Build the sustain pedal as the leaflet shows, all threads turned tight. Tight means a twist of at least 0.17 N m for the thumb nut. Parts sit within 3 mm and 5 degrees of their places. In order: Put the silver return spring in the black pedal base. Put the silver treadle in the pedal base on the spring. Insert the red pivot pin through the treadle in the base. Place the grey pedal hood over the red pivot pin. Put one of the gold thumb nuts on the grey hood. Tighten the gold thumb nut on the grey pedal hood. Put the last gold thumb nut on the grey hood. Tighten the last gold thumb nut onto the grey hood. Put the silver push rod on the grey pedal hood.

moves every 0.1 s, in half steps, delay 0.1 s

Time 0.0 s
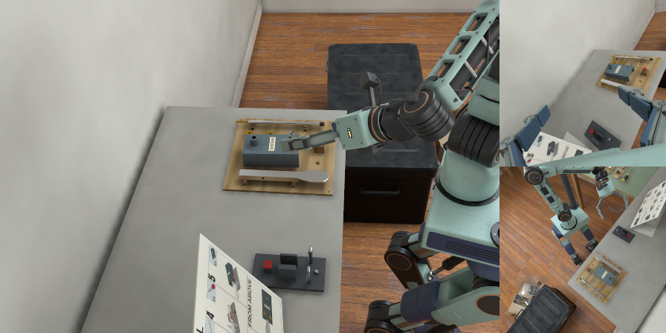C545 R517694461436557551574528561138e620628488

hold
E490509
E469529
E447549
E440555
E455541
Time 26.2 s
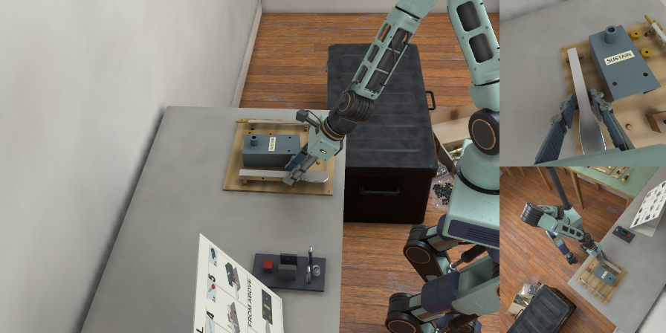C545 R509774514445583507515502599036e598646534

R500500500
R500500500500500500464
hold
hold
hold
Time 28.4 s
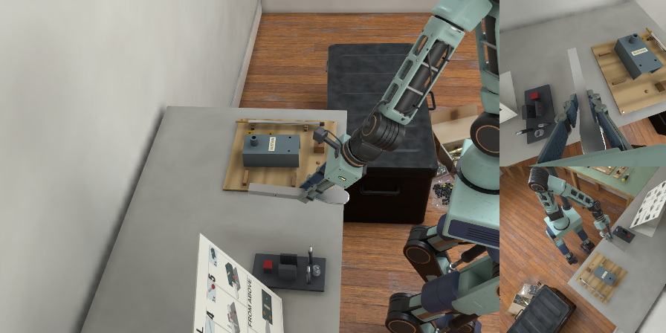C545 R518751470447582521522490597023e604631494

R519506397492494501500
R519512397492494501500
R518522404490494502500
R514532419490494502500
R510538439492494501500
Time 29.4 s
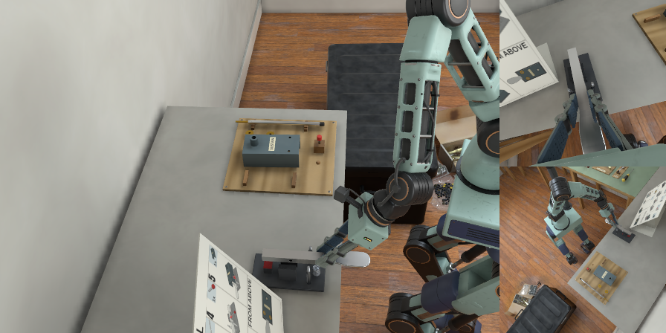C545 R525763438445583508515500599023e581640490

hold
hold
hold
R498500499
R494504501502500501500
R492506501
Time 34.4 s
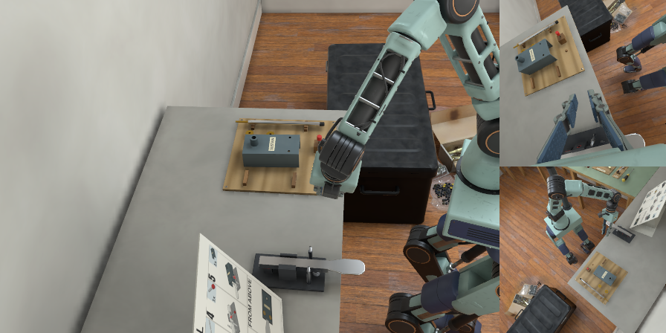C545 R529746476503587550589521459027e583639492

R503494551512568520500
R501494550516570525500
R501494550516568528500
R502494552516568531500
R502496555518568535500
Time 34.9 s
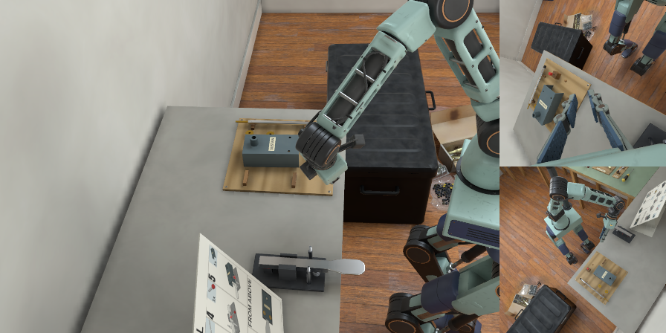C545 R530745488515582555544544422027e582640491

R500498554518568538500
R499498556519566541500
R499498558519566543500
R502500558518564545500
R501502560518566548500
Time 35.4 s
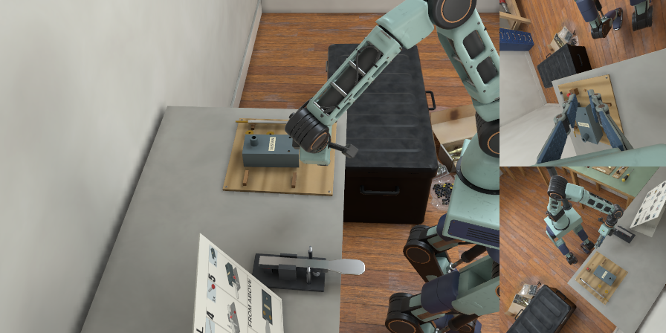C545 R530745504520579558472561426027e584639491

R500502561517564549500
R498506563516562551500e518492512
R500508567513562554500
R499512568512560553500
R499516566510560554500
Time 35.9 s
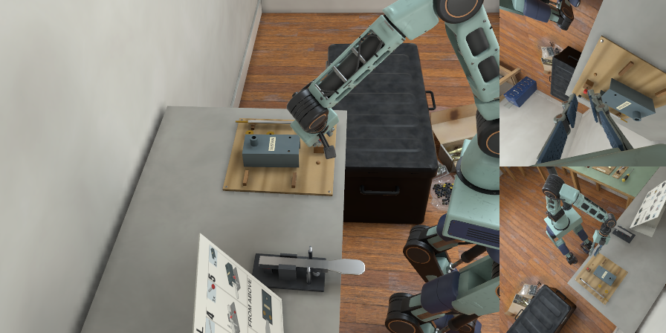C545 R530747522516580558413539470027e588637493

R499524566509556553500
R500532561505552548500
R499536546503542538500
R499532530503530528500
R500518513503516515500
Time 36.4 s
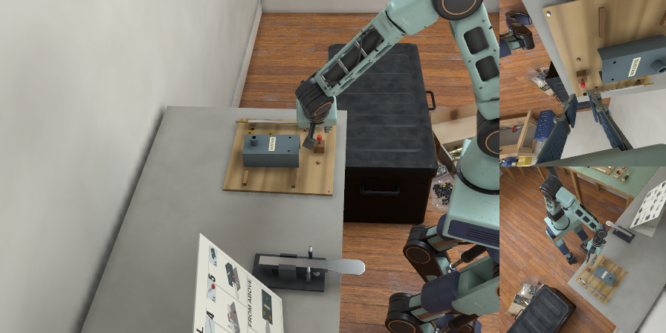C545 R530755536509582557401502513027e588637496

R500506503
hold
R500500500
R500502503
R501514511
R502528522
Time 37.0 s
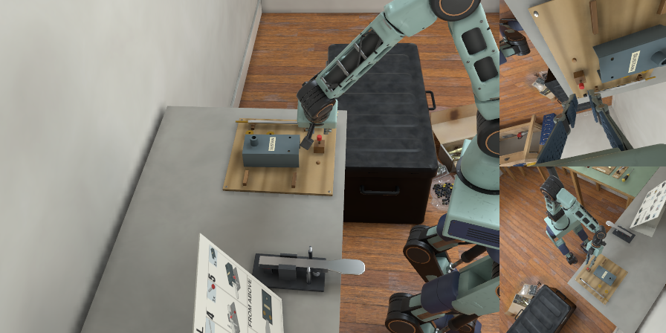C545 R530757537509582557401500515027e587637496

R503540528
R504542527
R502536520
R502526514
R501514508
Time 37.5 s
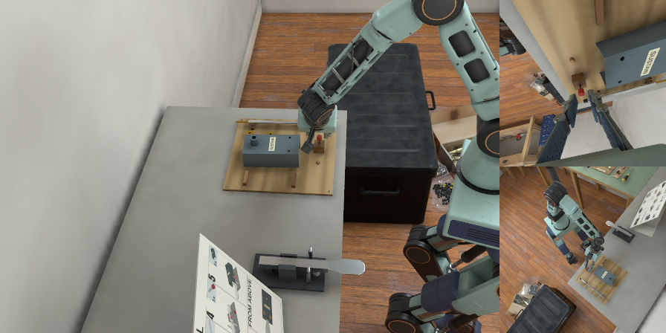C545 R531767544509582557401500515027e581641499

hold
hold
R500498500499500502474
hold
R501500498500500500500
hold
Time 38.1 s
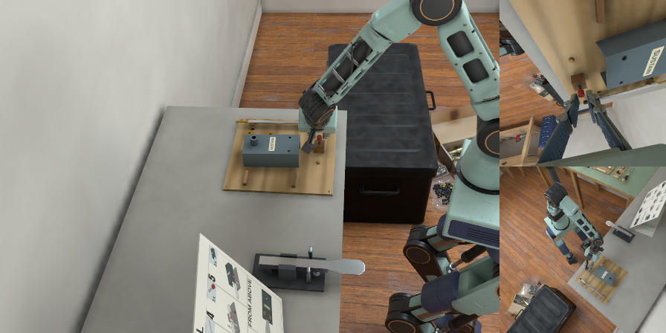C545 R531767544508582557401500515013e581641499

hold
hold
R500480500
R500460500
R500448500
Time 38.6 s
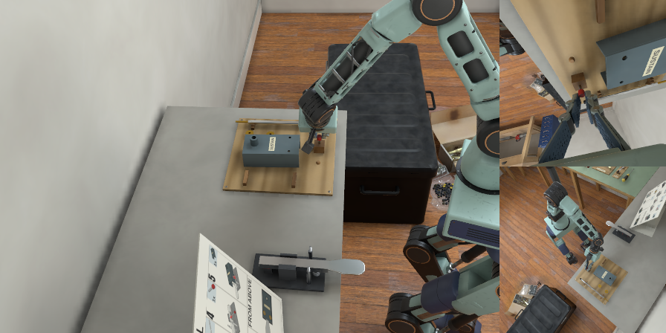C545 R531763544508582557401500515013e584639498

R500446497497500500500
R496446486492500501500
R491450473483500502500
R483462453475500503500
R480476438469500503500
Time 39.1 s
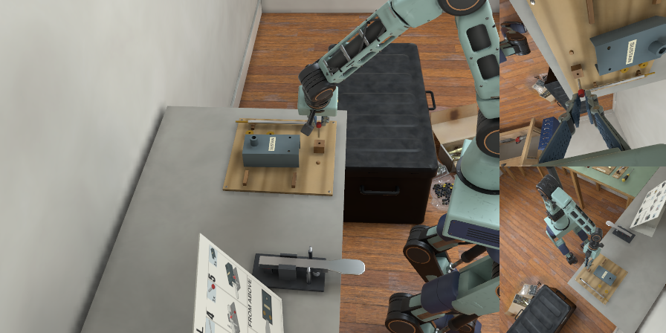C545 R529750539507587549401499515013e595634497

R478488428466500504500
R475498426462500506500
R475506429462500506500
R478510431462500506500e500502523
R480512433462500506500
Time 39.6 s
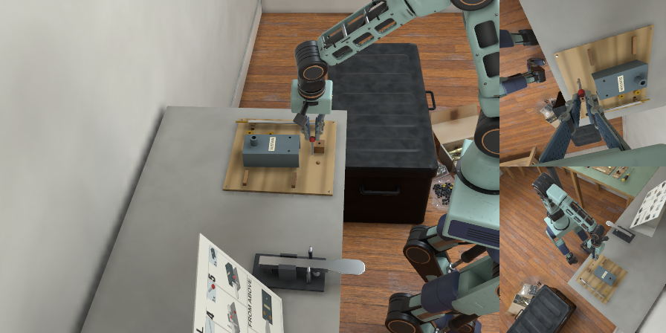C545 R523748520503598518401500515013e597634500

R479514437461500507500
R479516437461500507500
R480518438462500506500
R481520441462500506500
R481520441459500506500
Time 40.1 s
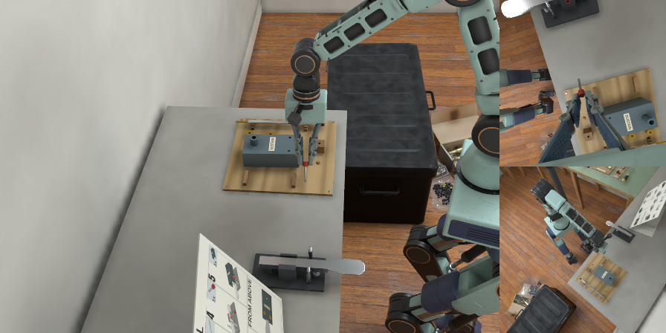C545 R517753501497598479401500515013e593636507

R482522439459500506500
R480524438461500507500
R480526438462500506500
R482528439462500506500e472542564
R480532438462500506500
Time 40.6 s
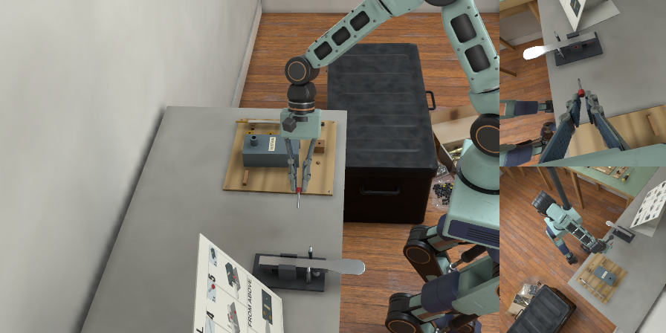C545 R512760483493584446401501515013e586645521

R480538435461500507500
R480548435462500506500
R482552439465502505500
R486548453472502506500
R493538471482500503500
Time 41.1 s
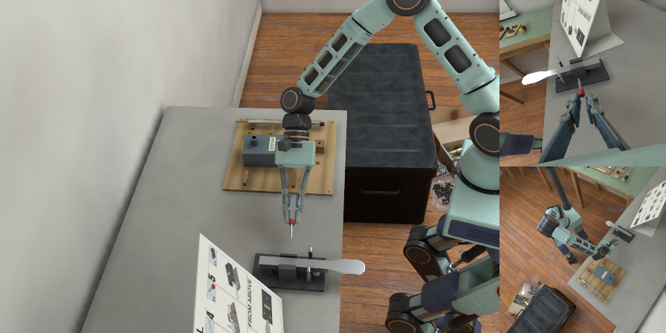C545 R507771468489563423401501515013e575665539

R498522486492500501500
R501508496
hold
hold
R501502498
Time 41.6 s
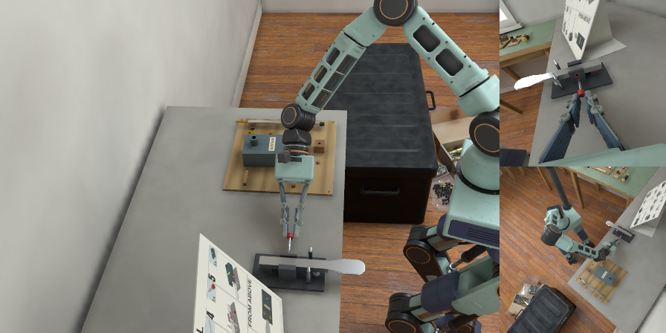C545 R507774465488558419401501515013e573669541

R501502496
R500502490498502499500
R500502487
R500502487
R499500489
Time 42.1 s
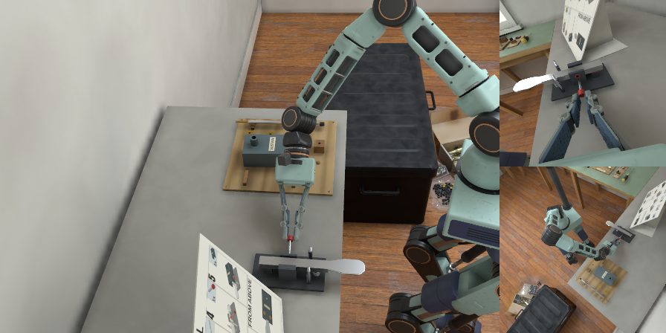C545 R507775462488558419401502516013e573670541

R499500489
R499500489
R499500489
R499500489
R497500488500502500500
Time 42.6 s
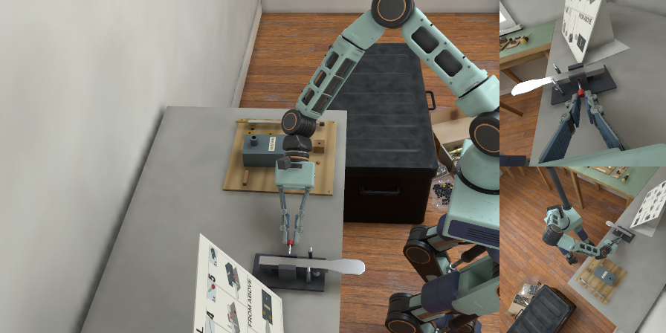C545 R506775459488558419401502516013e571670540

R497500488
R499500489
R498500490
R498500490
R499500489
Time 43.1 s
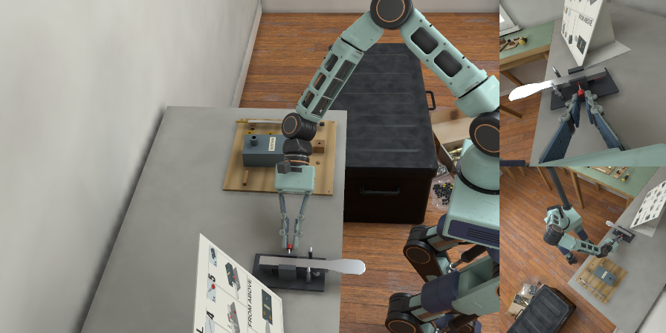C545 R506775456488558419401502517013e570670539

R497500488
R497500488
R499500489
R499500489
R499500489
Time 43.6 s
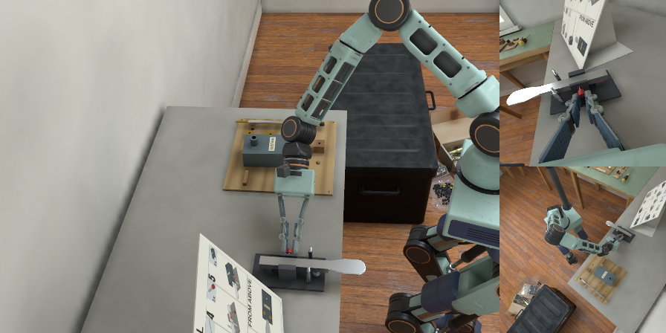C545 R506775453487558419401502517013e569670538

R499500489
R499500489
R498500493
hold
R500500500
hold
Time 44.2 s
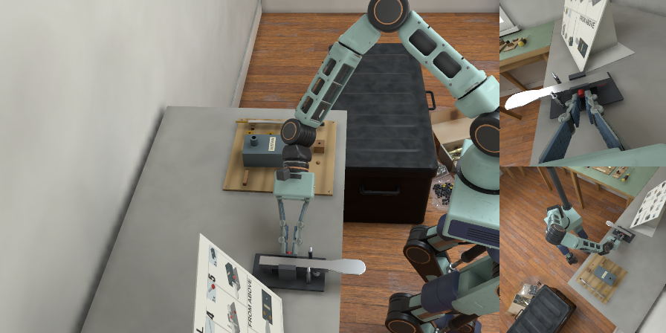C545 R505775451487558419401502517013e569670537

hold
hold
hold
hold
R500500500500500500511
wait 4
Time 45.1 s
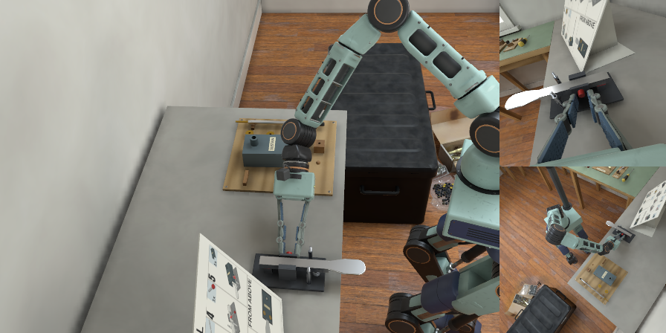C545 R505775451487558419401502517024e569670537

hold
R503488515
R505476532501502498540
R506462551505510494540
R505454561510520490540
R504452575514530486540
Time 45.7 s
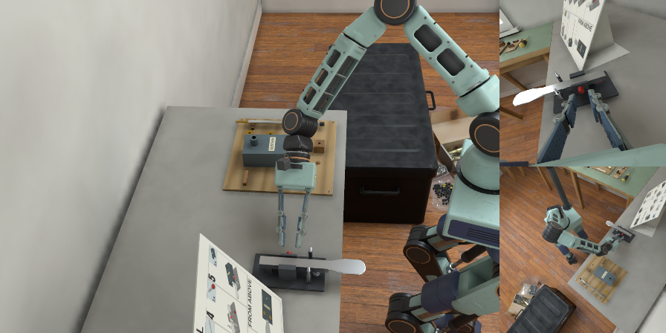C545 R506769460485560422403504522039e577660535

R504456585517536483540
R503460589517540483539
R501466588517544483500
R499472584515544484500
R497476580513544487500
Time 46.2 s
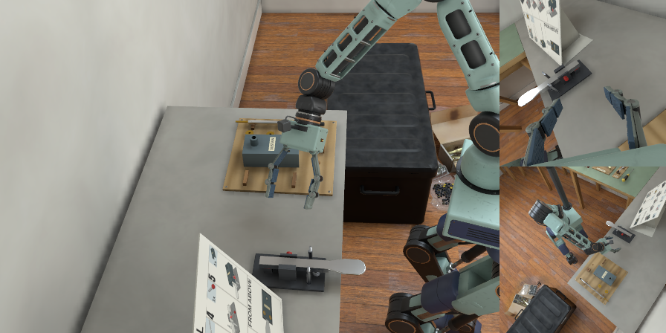C545 R507757483469575441419512557098e593642522

R498478583513546490500
R501480582513546490500
R499484581512546492500
R498486583511548496500
R497488587510550498500
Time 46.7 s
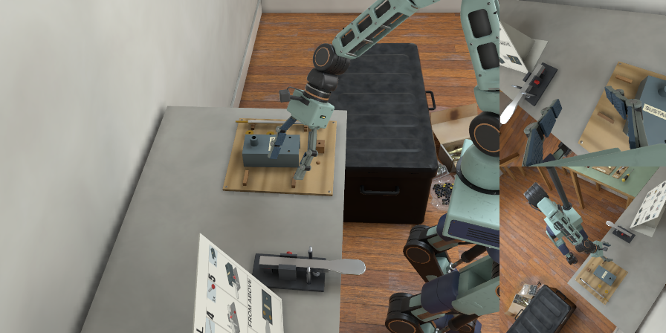C545 R506752506456583467453510588098e602634510

R497492590510548500500
R495500593509546502500
R495508593507546503500
R493518579505540504500
R494528559505530504500
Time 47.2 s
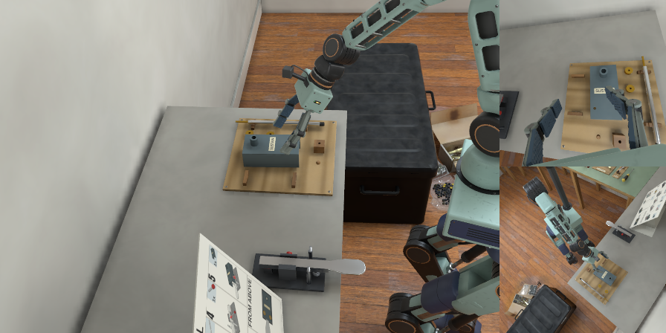C545 R505752531446584496495502600098e602634508

R493534543505522504500
R494532526503516503500
R497520513
hold
R500500500
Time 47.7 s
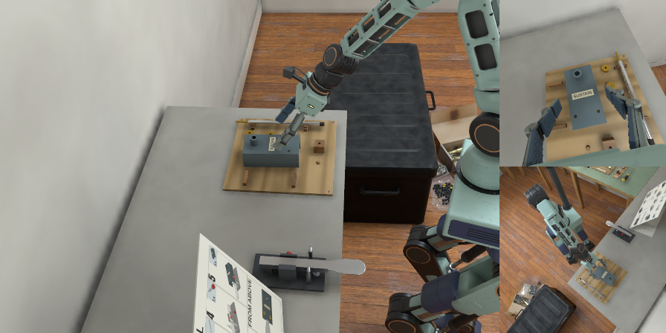C545 R504759539445583506511500599098e599636513

hold
hold
hold
R490518497500502500500
R480538497
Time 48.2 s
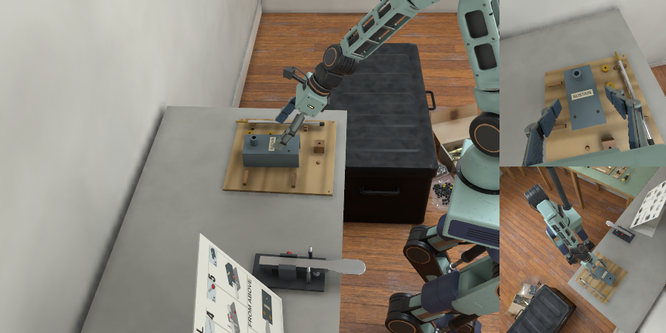C545 R502762539445583506511500599098e598637514

R473550499498500499500
R475550503
R479540501
R486528502
R492514501
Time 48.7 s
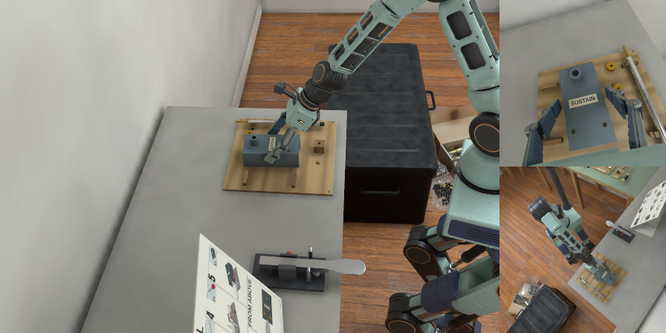C545 R497773539446584505511501599098e590644524

hold
hold
R500500500500500500474
hold
hold
hold
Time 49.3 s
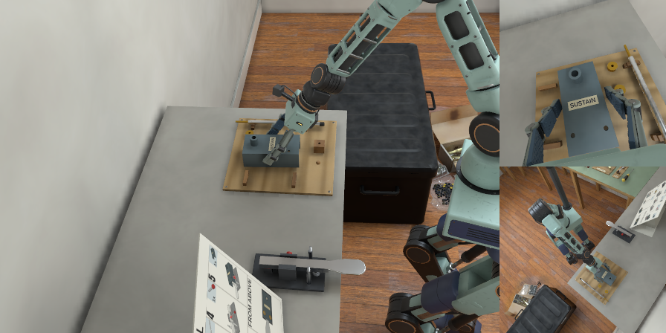C545 R496773539445584505511501599087e589645525

hold
hold
hold
R500500500500500500490
hold
hold
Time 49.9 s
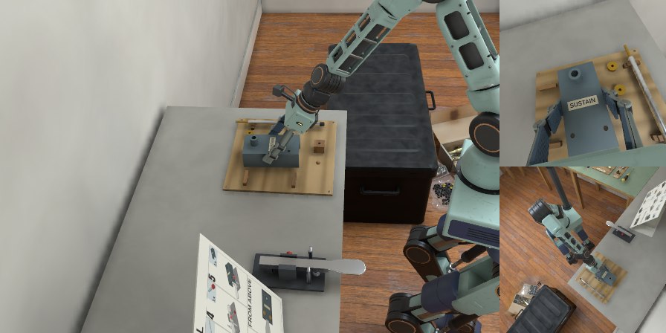C545 R496773539445584506511501599080e589645525

hold
hold
R501480498499500502500
R502458494
R508446481497498507500
R512448463493494512500
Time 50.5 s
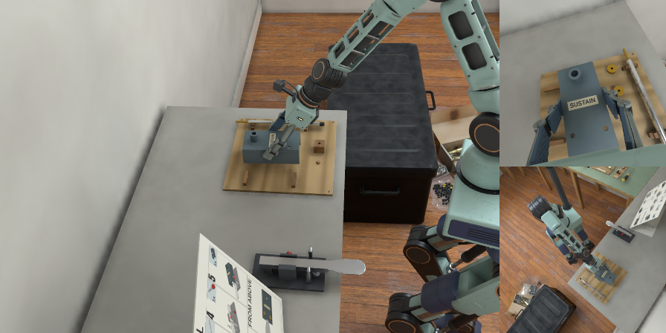C545 R497766536443582504510503599080e594641521

R516460454492492514500
R518468443490492515500
R521472432489492517500
R527472419487492516500e569530573
R528474404489494514500e550524550
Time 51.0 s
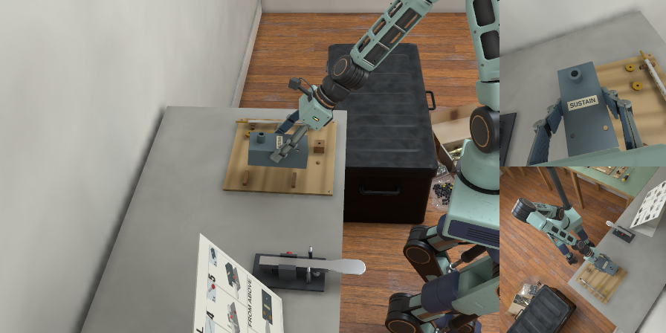C545 R503756517431572492503514599080e613644537

R528480394e519502508
R527486396503502497500e489470450
R527492393508506486500e467436378
R526500398511508480500e462428333
R520502408511510480500e468452351
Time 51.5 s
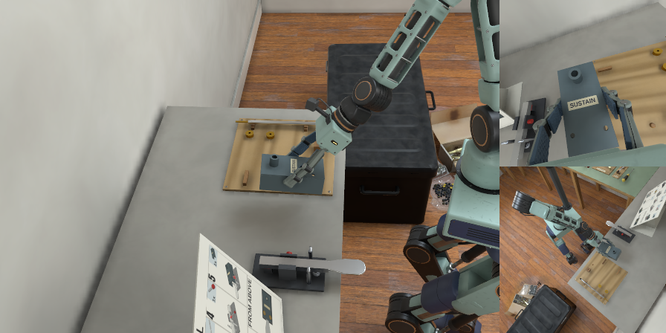C545 R510753492436577498508509599080e610634517

R515504417511510483500
R511510435508508486500e465498457
R508514452504504488500e463508491
R503508477
R501502493
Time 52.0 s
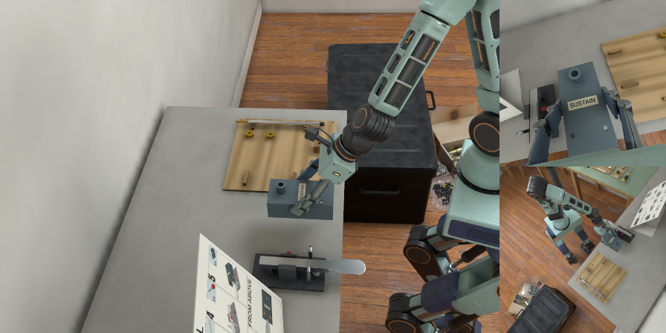C545 R513756477446584508514500599080e602633505

hold
hold
R494492482502502501500
R486486460
R476480437502502501500
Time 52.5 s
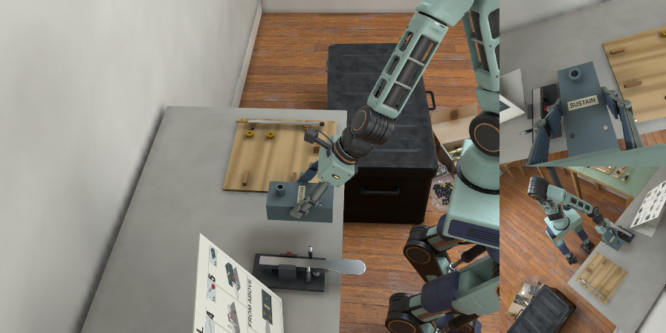C545 R512755472446584509515499599080e599634505

R469476424500500503500
R470480412500500503500
R476488409500500503500e434528486
R479494411
R482498424
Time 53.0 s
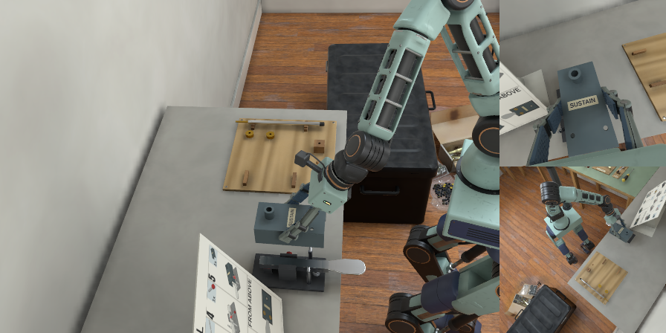C545 R504751450445583510516498599080e583640501

R487504446
R493512467
R497526482
R499540492
R500548497
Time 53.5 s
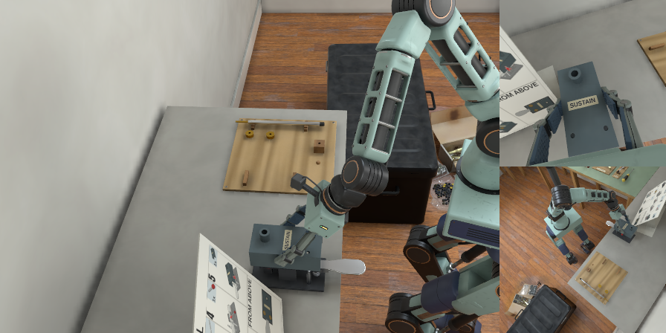C545 R502757441445583510516498599080e574645496

R500546500
R500538500
R502530501
R502518501
hold
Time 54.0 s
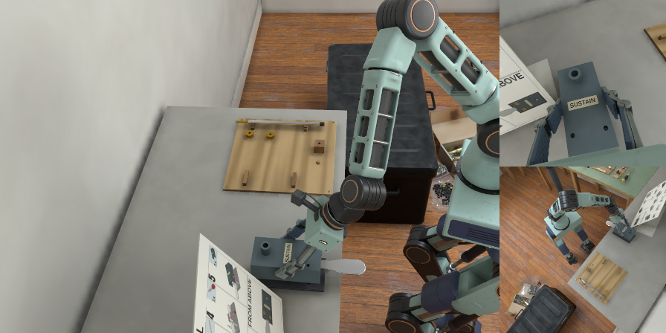C545 R502767441445583510515498599080e568650495

hold
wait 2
R501502498
R501508498
R500510500
R500512500
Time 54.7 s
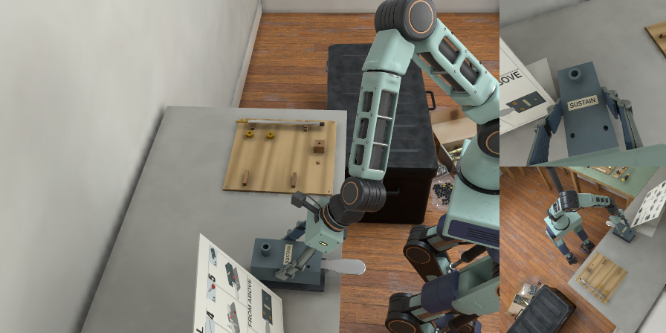C545 R503768441445583510515498599080e567651495

R500498500
hold
R500494500
hold
hold
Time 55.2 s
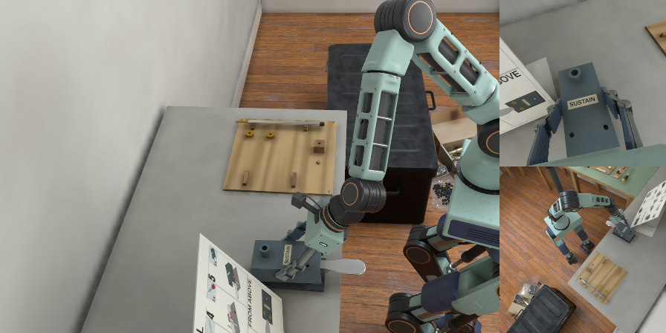C545 R503768441445583510515498599080e567651495

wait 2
R500504500
R500508500
R500510500
R502510501
R500498500
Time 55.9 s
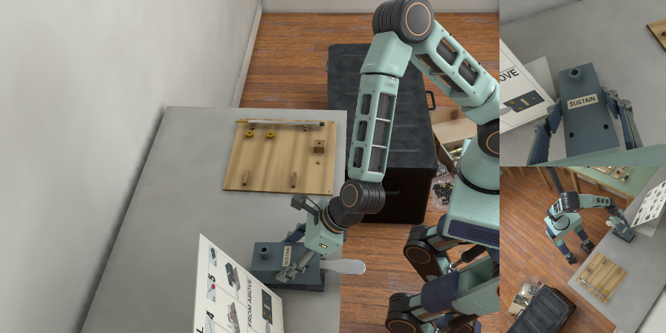C545 R503770441445583509515499599080e566652495

hold
hold
R500498500
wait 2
R502486501499500502500
R502470501500500503500
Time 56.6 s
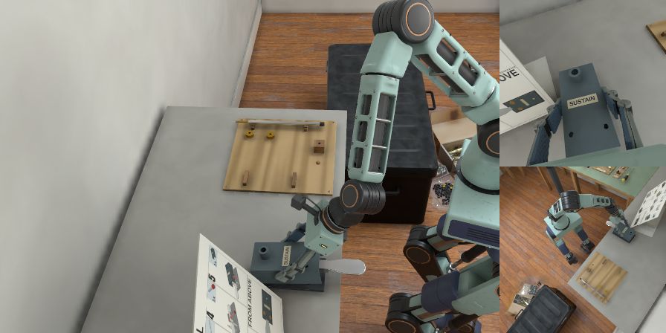C545 R503769441445583510515498599080e567651495

R503456500502502507500
R501450498503502512500
R504448498503500512500
R503448500503500512500
R502456510502500510500
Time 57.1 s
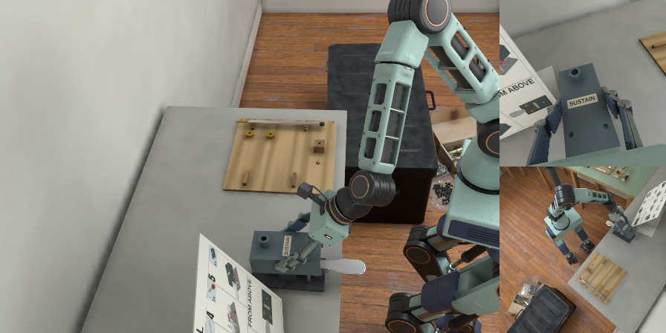C545 R503755441437577512516498599080e576643493

R505470522502500507500
R509484546
R516494567500500503500e550476524
R521502586
R526506598
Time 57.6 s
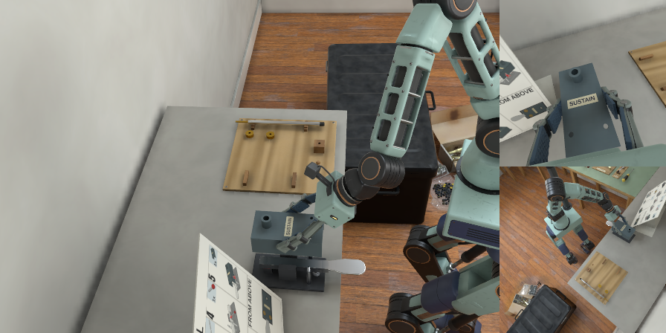C545 R506751455434574512516499599080e589636497

R531512596
R533518590
R528518571
R519512546
R510506523
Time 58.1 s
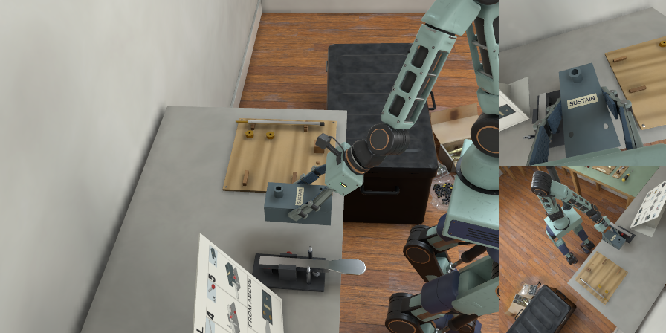C545 R513755476434574511516499599080e602632498

hold
R500500500501500498500
hold
hold
R492494481
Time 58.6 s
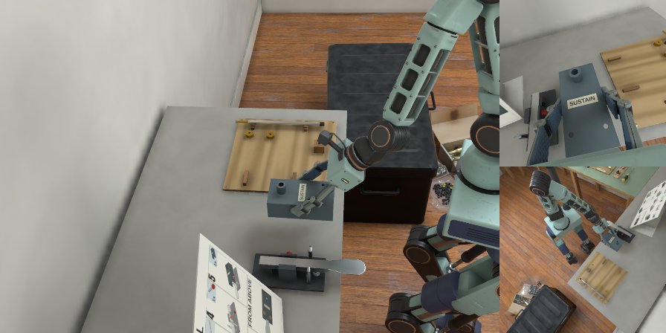C545 R514756477435575512516498599080e602632498

R484488459
R476482437499500502500e466510501
R473480422e455514502
R472484411e444522493
R474490408
